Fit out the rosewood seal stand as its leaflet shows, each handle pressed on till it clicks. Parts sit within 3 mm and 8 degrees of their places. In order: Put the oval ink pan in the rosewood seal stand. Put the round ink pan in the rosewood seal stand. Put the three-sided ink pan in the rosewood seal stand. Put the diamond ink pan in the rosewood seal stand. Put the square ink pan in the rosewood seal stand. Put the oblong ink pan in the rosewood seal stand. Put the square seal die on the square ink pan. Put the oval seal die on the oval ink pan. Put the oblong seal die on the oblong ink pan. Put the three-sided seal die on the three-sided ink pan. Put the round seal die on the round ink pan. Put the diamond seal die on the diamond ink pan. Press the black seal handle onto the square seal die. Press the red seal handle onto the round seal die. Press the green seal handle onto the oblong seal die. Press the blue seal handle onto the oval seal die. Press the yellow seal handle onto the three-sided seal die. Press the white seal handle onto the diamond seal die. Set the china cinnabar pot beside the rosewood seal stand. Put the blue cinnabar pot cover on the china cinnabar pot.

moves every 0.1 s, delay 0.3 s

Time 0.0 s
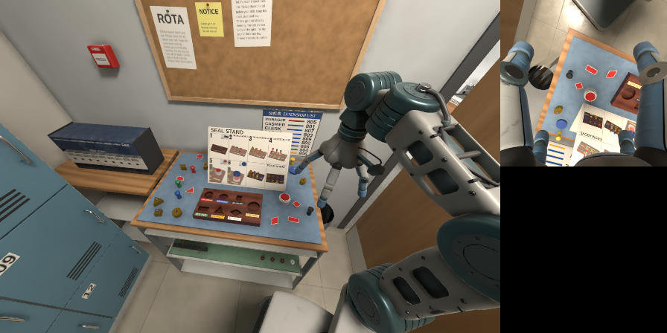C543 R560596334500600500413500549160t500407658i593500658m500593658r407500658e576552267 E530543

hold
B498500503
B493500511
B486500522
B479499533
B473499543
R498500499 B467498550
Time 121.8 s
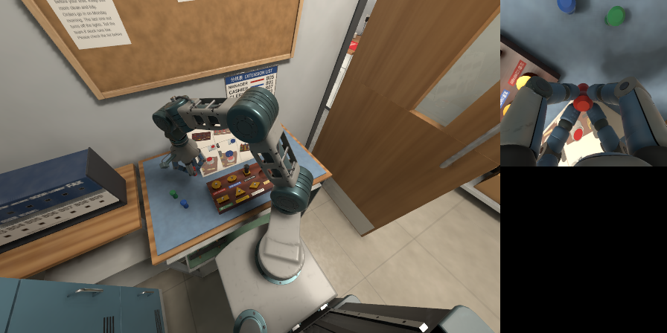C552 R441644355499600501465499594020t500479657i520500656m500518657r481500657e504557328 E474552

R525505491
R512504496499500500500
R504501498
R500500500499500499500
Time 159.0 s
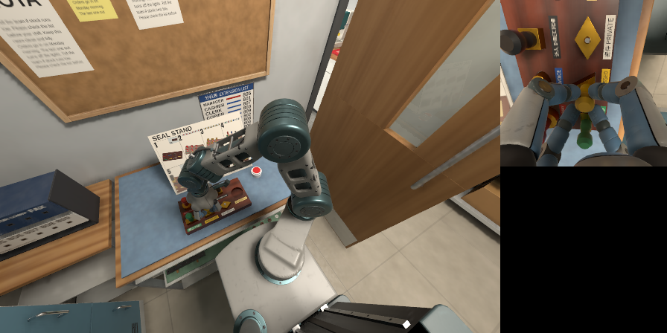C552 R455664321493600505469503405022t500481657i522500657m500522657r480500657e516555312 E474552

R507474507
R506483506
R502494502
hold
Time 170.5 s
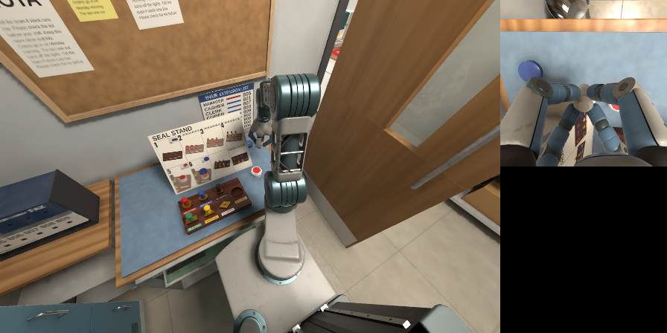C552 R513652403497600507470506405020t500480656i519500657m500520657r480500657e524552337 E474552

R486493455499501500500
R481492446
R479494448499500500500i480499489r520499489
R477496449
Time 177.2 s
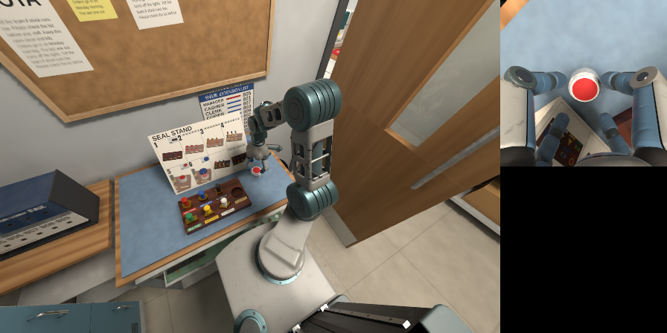C552 R508667380500600500418500443068t500457657i543500658m500543658r457500658e534554333 E474552

R499519499t500504500i495500500m500495500r506500500
R500510499t500504500i495500500m500495500r506500500
Rt500504500i499500500m500495500r502500500
R500501500t500502499i495500498m500496498r506500498
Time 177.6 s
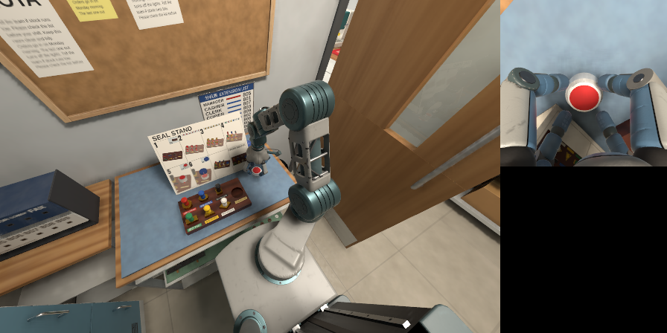C552 R508675379500600500418500443058t500461657i538500658m500538657r463500658e532557337 E474552

Rt500507498i486500496m500488496r514500495
Rt500512496i478500492m500480492r522500491
Rt500513495i477500491m500479491r523500490
R500498500
R498488497
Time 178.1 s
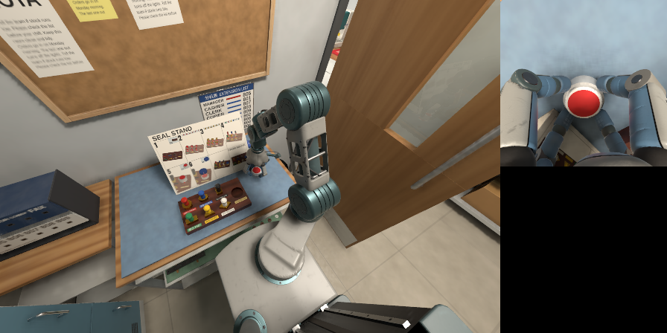C552 R508678379500600500418500443051t500464657i536500658m500535657r466500658e531558338 E474552

R494478492m500480492
R485476480
R476480468
R470487461
R468494458
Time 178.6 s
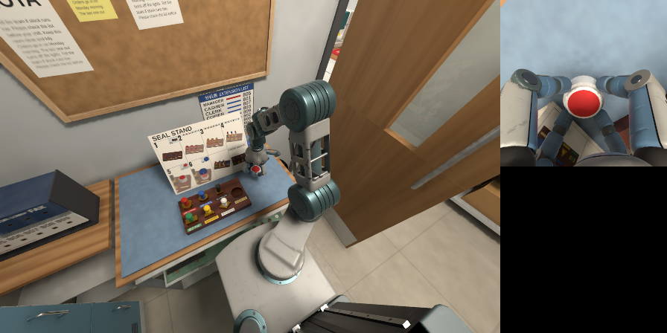C552 R506672377500600500418500443049t500465656i535500657m500534657r467500657e532556335 E474552

R468499457
R470501459
R476503467
R483504477
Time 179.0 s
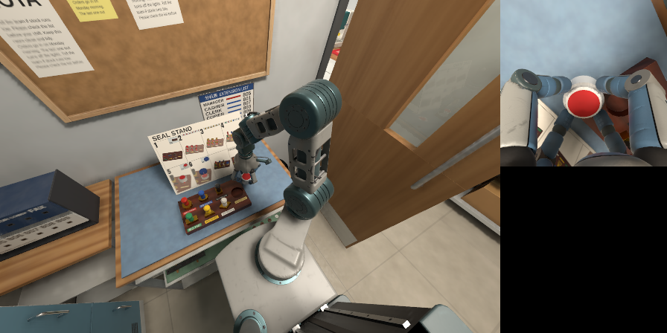C552 R493667360500600501418500443049t500465656i535500657m500534657r467500657e531551325 E474552

R491503488
R497501496
hold
hold
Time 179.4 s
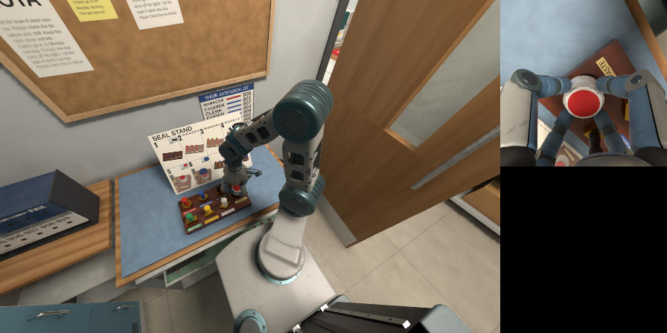C552 R484669347500600500418500443049t500465656i535500657m500534657r467500657e526550321 E474552

R500503501499500499500
R500507500
R500509500
R501509500
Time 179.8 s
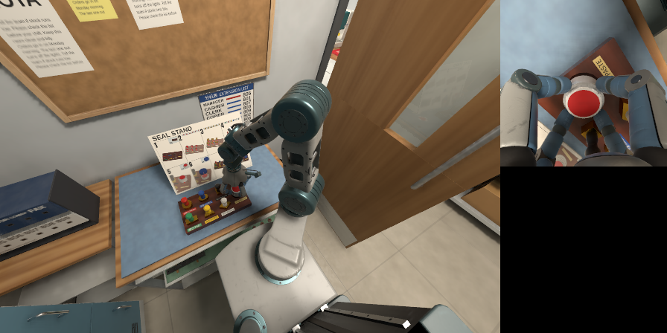C552 R484669347500600500418500443049t500465656i535500657m500534657r467500657e526550322 E474552

R500508500
R500507500
R500504500
hold
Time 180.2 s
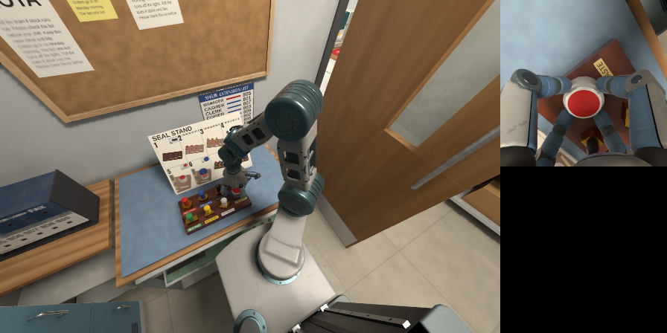C552 R484673347501600499418500443049t500465656i535500657m500534657r467500657e522551324 E474552

hold
R500501500t500509498i483500494m500485495r517500494
Rt500503499i494500498m500495498r506500498
Rt500499500i501500500m500501500r499500500
R500499500t500497500i503500500m500503500r497500500
R500493501t500495500i505500500m500505500r495500500
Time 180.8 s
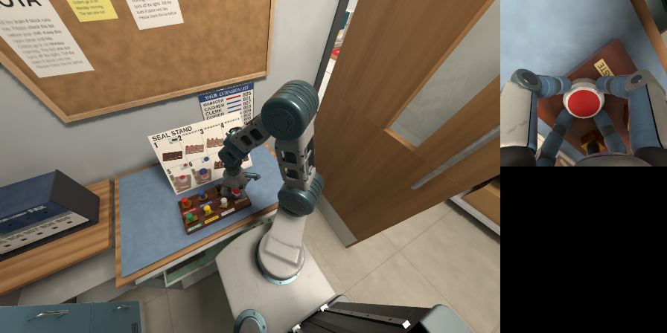C552 R484675347501600499418500443050t500465657i535500657m500534657r467500657e521552325 E474552

R501486502499500500500t500491500i508500500m500509500r490500500
R505478509499502500500t500494500i506500500m500507500
R510472517500504500500r494500500
R516476529500506500500t500500501r498500500
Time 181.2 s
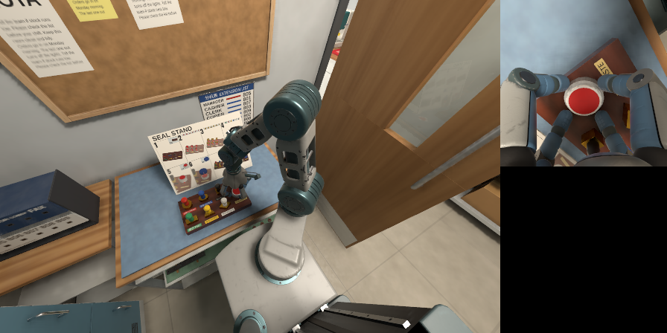C552 R484673347501600499418500443058t500461657i539500658m500538657r463500657e522552324 E474552

R522485539500506500500
R526494544500506500500
R527500544500507500500
R528503544501507500500e505509520
